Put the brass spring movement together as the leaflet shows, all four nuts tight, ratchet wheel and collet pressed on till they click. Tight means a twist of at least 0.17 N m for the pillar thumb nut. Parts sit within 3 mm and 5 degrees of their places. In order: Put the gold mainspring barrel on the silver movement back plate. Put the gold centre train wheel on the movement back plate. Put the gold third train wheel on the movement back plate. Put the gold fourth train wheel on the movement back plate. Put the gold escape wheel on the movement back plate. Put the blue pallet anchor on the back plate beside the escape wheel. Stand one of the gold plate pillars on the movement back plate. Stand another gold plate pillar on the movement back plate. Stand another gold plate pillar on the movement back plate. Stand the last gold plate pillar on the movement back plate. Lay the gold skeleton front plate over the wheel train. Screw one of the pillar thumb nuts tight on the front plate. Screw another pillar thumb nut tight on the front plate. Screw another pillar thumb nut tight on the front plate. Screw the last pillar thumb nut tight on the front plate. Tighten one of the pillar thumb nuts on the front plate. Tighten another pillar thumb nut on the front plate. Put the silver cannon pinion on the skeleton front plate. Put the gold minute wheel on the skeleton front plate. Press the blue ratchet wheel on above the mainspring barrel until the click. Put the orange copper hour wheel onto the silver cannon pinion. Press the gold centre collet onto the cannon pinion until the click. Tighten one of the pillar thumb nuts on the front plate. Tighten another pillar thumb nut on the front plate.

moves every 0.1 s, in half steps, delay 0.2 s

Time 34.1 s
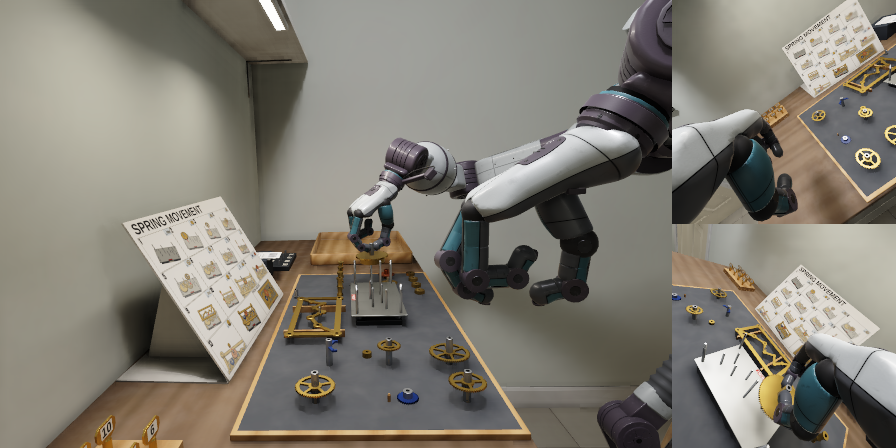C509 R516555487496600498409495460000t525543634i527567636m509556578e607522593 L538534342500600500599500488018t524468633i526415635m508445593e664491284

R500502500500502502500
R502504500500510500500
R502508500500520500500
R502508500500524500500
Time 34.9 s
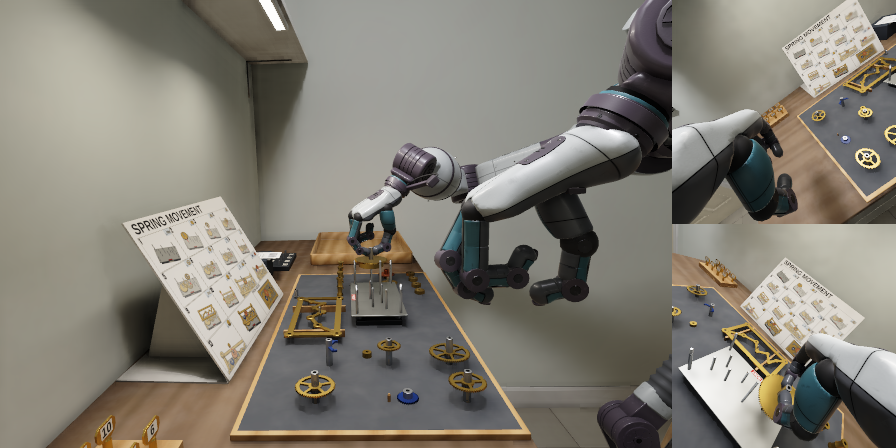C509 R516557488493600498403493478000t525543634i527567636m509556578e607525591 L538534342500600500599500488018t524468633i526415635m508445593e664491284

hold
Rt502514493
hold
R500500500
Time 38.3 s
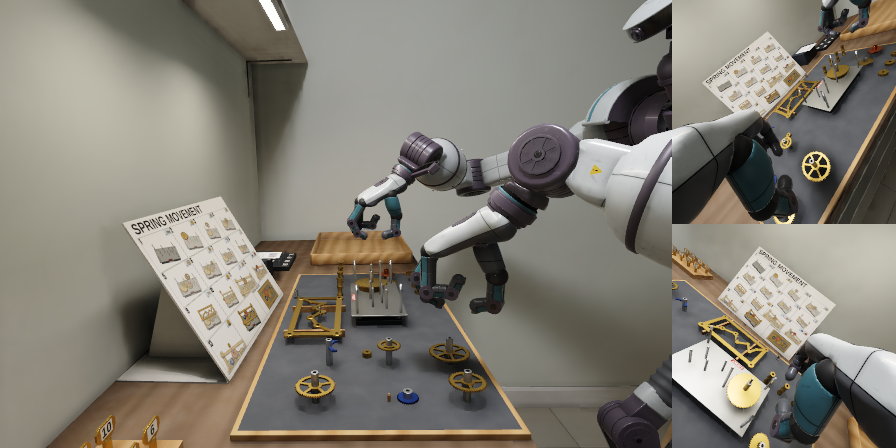C509 R522549507494600499401493488019t524530633i525586635m509554593e620517605 L541560401500600500587500451020t524470633i526413635m508445593e635534303

R531470593499502496500 L501538510
R531470595499504496500 L502520500
R530472597
R530472597502502498500
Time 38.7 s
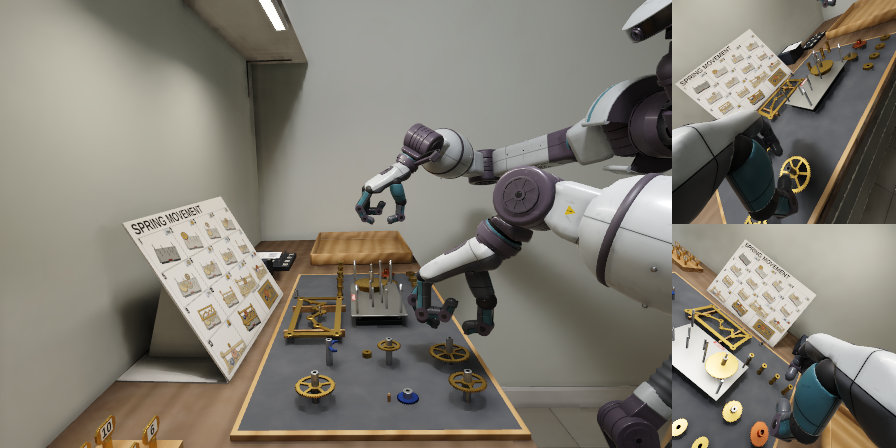C509 R528542527496600499401496490019t524531633i525586635m509554593e636509616 L541571406500600500586500449020t524470633i526413635m508445593e635539305

R529472595499502496500
R529470595499502496500
R529470595501504496500
R529470595
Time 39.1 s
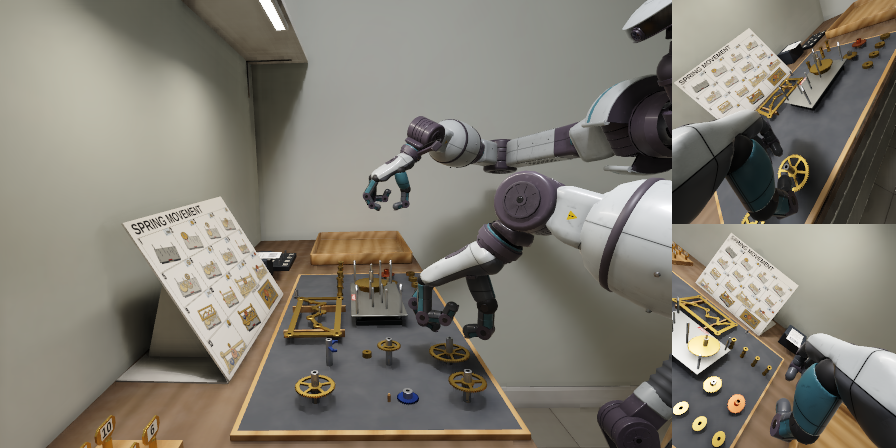C509 R535536548497600499400497491019t524531633i525586635m509554593e654499624 L542571406500600500586500449020t524470633i526413635m508445593e636539305

R529474593500502498500
R529484589500502498500
R525498579500502498500
R515516550500502498500
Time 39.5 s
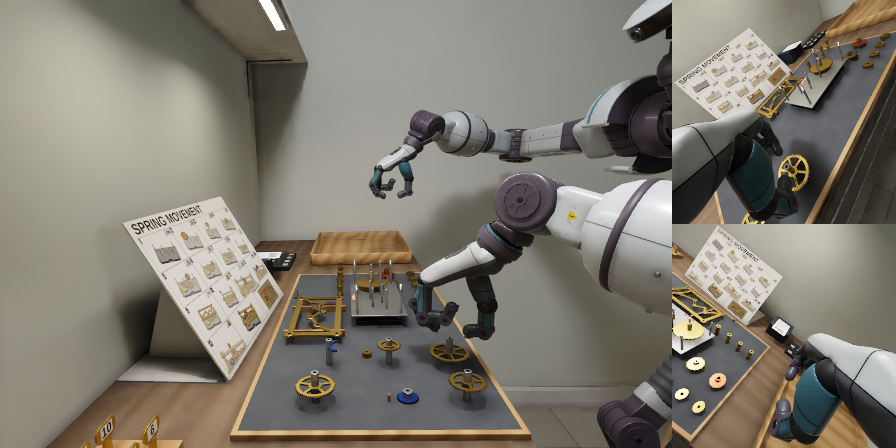C509 R542530568499600500400499493019t524531633i525586635m509554593e670490627 L542571406500600500586500449020t524470633i526413635m508445593e636539305

R505526522
R501520504
hold
hold
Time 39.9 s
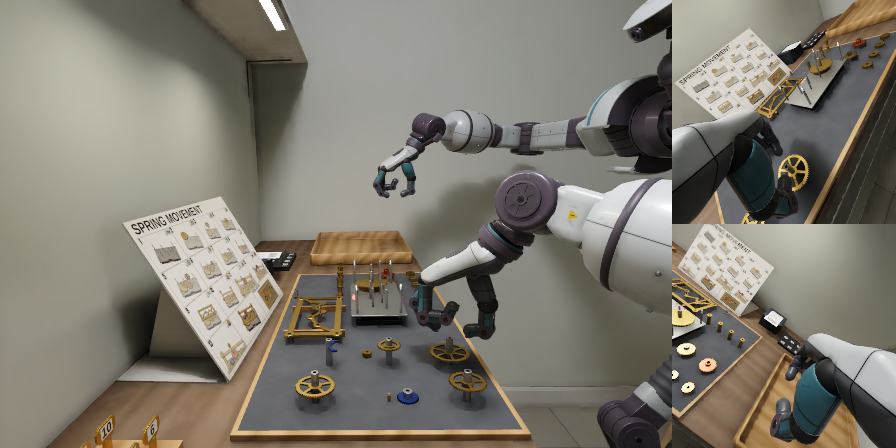C509 R544534577500600499400500494019t524531633i525586635m509554593e675488628 L542571406500600500586500449020t524470633i526413635m508445593e636539305

L500500500
Lt500498500i500502500
L497506505500502500500t500495500i500505500
L493510507i500505500
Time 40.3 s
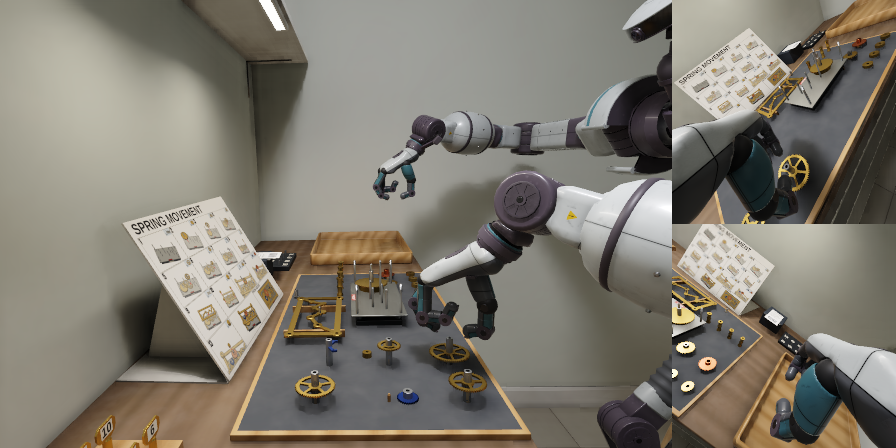C509 R545534577500600500400500494019t524531633i525586635m509554593e675488628 L542571406500600500586500449020t524470633i526413635m508445593e635539305

L495518505i500505500e496502503
L498524502i501505500
L500524500t500499500i501505500
L502520500t500498500i501505500
